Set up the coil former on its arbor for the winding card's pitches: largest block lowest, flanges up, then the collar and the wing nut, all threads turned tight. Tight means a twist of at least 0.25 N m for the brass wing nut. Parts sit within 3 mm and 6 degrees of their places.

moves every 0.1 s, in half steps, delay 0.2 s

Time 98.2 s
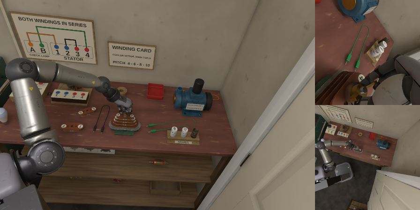C545 R483696429500600500600500497008t510523605i513552605m506537561r491534555e403617392

R499498498500584500500m500500497r500500498
R499498498500584500500t506517495i503483494r500500498
R499498498500584500500t506520494i503481493m500500497r500500498
R499500498500584500500t507522492i504478490r500500498
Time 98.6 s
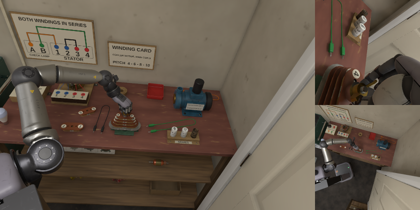C545 R483696428500600500588500453008t510524604i513553606m506537558r491534552e400630398

R497500497500584500500t508525491i504476489m500500498r500501498
R497498497500584500500t509527489i505474487m500500498r500501498
R497498497500584500500t512528488i505473487m500500498r500501498
R497500497500580500500t514528489r500501498
